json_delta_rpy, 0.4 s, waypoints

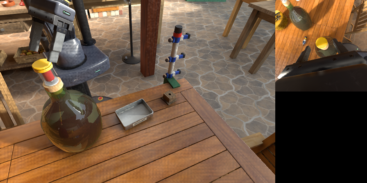R 384 -108 386, 18 -59 -79, -96 -28 -1, 80. Camera 799 -119 588, -55 41 -72, 61 80 -1

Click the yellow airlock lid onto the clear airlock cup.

{"arm": {"position": {"x": -17.4, "y": 56.6, "z": 35.1}, "rotation": {"roll": 0.1, "pitch": 0.0, "yaw": -0.1}}}
